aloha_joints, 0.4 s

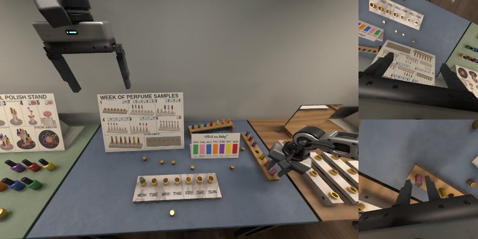R joints 92 90 -123 107 -100 60 -109, 306 -456 53, 0 0 -100, 78 63 0, 32. L joints 121 32 -92 89 -64 104 -120, 431 131 423, 0 0 -100, 0 100 0, 110. Torso joints 444. Base. Camera 124 -13 547, 76 -12 -64, -16 -99 0
[2.105, 0.553, -1.606, 1.549, -1.113, 1.819, -2.094, 1.00, 1.607, 1.576, -2.153, 1.869, -1.750, 1.051, -1.905, 0.29, 0.444, 0.000, 0.000, 0.000]

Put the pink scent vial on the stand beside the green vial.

[2.105, 0.553, -1.606, 1.549, -1.113, 1.819, -2.095, 1.00, 1.600, 1.571, -2.157, 1.865, -1.752, 1.040, -1.903, 0.00, 0.444, 0.000, 0.000, 0.000]
